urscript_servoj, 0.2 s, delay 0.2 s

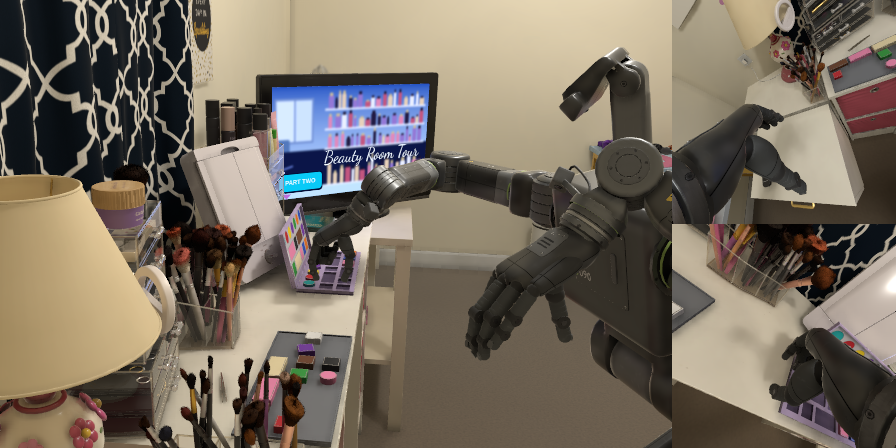R joints 102 75 -87 119 58 -77 67, 511 -360 65, 0 0 -100, 94 -34 0, 28, tips 15 17 124, 15 77 126, 7 43 74, -10 40 66, -21 39 59. L joints 114 74 -65 124 84 -94 48, 444 307 228, 0 0 -100, -100 0 0, 96, tips 15 12 123, 21 -106 124, 4 -106 125, -13 -107 122, -28 -104 102. Torso joints 144. Camera 837 956 568, -24 -93 -28, -97 24 3
servoj([1.7812, 1.3145, -1.5122, 2.0844, 1.0040, -1.3361, 1.1739]) # right
rq_move(180) # right
set_thumb([0.015, 0.017, 0.124]) # right
set_index([0.015, 0.077, 0.126]) # right
set_middle([0.007, 0.043, 0.074]) # right
set_ring([-0.010, 0.040, 0.066]) # right
set_little([-0.021, 0.039, 0.059]) # right
servoj([1.9974, 1.2959, -1.1404, 2.1652, 1.4746, -1.6369, 0.8402]) # left
rq_move(0) # left
set_thumb([0.015, 0.012, 0.123]) # left
set_index([0.021, -0.106, 0.124]) # left
set_middle([0.004, -0.106, 0.125]) # left
set_ring([-0.013, -0.107, 0.122]) # left
set_little([-0.028, -0.104, 0.102]) # left
set_torso([0.144])

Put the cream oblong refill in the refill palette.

servoj([1.7860, 1.0025, -1.5236, 1.9568, 0.9595, -1.4375, 1.3292]) # right
set_index([0.014, 0.077, 0.126]) # right
set_ring([-0.010, 0.040, 0.065]) # right
servoj([1.9955, 1.2981, -1.1409, 2.1670, 1.4743, -1.6341, 0.8405]) # left
